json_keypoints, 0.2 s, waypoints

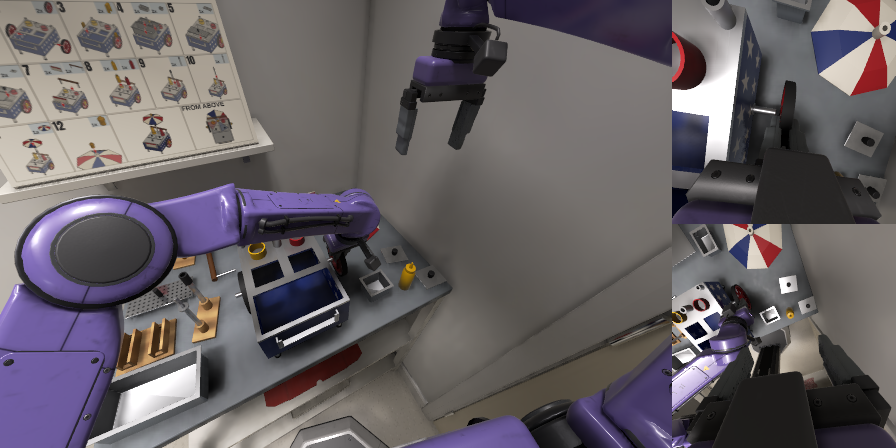R 477 -261 406, 0 0 -100, 0 -100 0, 94. L 515 -107 98, 33 8 -94, 24 -97 0, 13. Base. Head -12 43. Camera 131 -17 572, 71 -15 -68, -21 -98 0
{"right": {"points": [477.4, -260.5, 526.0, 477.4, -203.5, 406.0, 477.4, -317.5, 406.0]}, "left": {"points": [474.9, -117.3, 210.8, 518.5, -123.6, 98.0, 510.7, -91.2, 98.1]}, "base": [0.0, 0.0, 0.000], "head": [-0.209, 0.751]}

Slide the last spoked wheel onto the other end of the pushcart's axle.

{"right": {"points": [477.2, -260.3, 526.2, 477.2, -203.3, 406.2, 477.2, -317.3, 406.2]}, "left": {"points": [475.2, -111.4, 211.6, 517.4, -111.2, 98.8, 512.6, -91.8, 98.9]}}
